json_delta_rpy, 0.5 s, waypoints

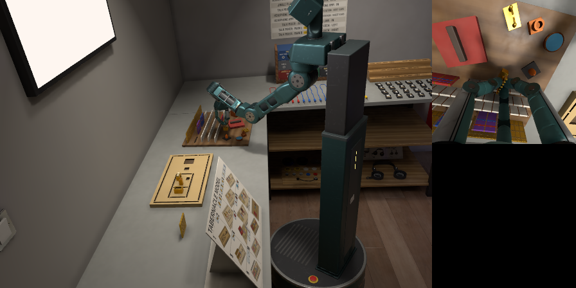R 601 -47 84, 0 0 -100, -18 98 0, 2, tips 0 -12 152, 6 4 152, -7 4 152. Base. Camera -633 1379 992, 60 -64 -48, -77 -63 -11

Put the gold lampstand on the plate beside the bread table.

{"arm": {"position": {"x": -0.5, "y": 2.0, "z": 10.7}, "rotation": {"roll": 0.0, "pitch": 0.1, "yaw": 0.5}, "grip": 0.00, "thumb": {"thumb_x": 0.0, "thumb_y": 9.3, "thumb_z": -4.8}, "index": {"index_x": -7.0, "index_y": -6.0, "index_z": -4.9}, "middle": {"middle_x": 11.0, "middle_y": -7.0, "middle_z": -7.0}}}
